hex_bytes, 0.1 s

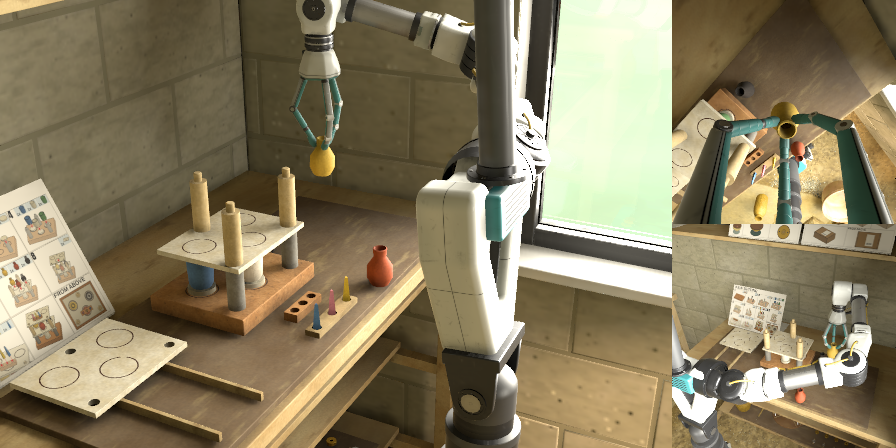R -41 620 1802, 0 100 0, 98 0 -18, 21, tips 0 -13 199, 16 10 199, -15 10 199. Base. Camera 887, -1 41 91, 100 2 0

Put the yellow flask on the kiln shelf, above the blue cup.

73477B754800800800F6E800800800800800800800800800800800800
